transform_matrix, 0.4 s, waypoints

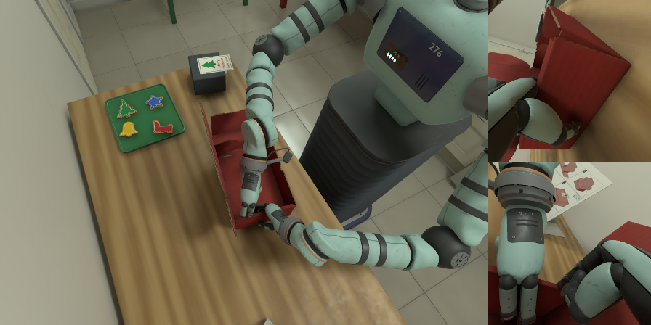R 538 101 86, 15 27 -95, 64 70 31, 0, tips 18 37 68, 15 41 105, 5 37 63. L 508 120 23, 39 -16 -91, 7 99 -14, 5, tips 11 -38 101, 17 -54 105, 3 -57 105. Base. Camera 679 285 759, -25 -41 -87, -89 44 5
right matrix: -0.752 0.641 0.154 0.538 0.655 0.704 0.274 0.101 0.067 0.307 -0.949 0.086; gripper: 0.000; thumb: 0.018 0.037 0.068; index: 0.015 0.041 0.105; middle: 0.005 0.037 0.063
left matrix: -0.917 0.073 0.392 0.508 0.010 0.987 -0.160 0.120 -0.399 -0.143 -0.906 0.023; gripper: 0.005; thumb: 0.011 -0.038 0.101; index: 0.017 -0.054 0.105; middle: 0.003 -0.057 0.105
base: 0.000 0.000 0.000

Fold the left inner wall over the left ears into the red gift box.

right matrix: -0.751 0.644 0.146 0.540 0.657 0.705 0.268 0.100 0.070 0.297 -0.952 0.074; index: 0.015 0.040 0.105
left matrix: -0.910 0.071 0.409 0.509 0.015 0.990 -0.137 0.122 -0.415 -0.119 -0.902 0.007; gripper: 0.000; thumb: 0.015 -0.047 0.097; index: 0.017 -0.044 0.102; middle: 0.004 -0.051 0.103
